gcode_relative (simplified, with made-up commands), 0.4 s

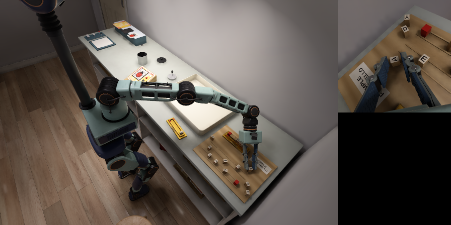R 498 -585 847, -36 -63 -69, -87 49 0, 30. Base. Camera -96 -673 1714, 38 54 -75, 83 -55 3

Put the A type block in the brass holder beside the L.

G91 G1 X0.5 Y-0.5 Z0.5 A0.0 B0.0 C0.0 S12.2
